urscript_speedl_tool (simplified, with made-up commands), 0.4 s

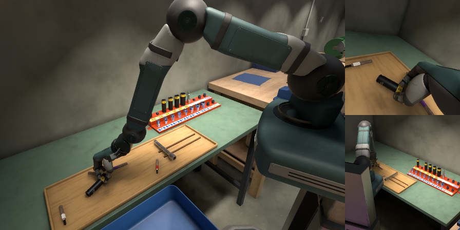R -269 527 475, -15 95 -28, -88 0 48, 9, tips 15 29 124, 15 62 125, 7 44 67. Base. Camera 554, -1 49 87, 100 3 0

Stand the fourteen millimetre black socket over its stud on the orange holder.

speedl(in_tool([0.051, 0.001, -0.046, 0.07, -0.20, -0.26]), a=5)
rq_move(255)
set_thumb([0.000, 0.000, 0.000])
set_index([0.000, 0.000, 0.000])
set_middle([0.000, 0.000, -0.006])
set_base([0.000, 0.000, 0.000])
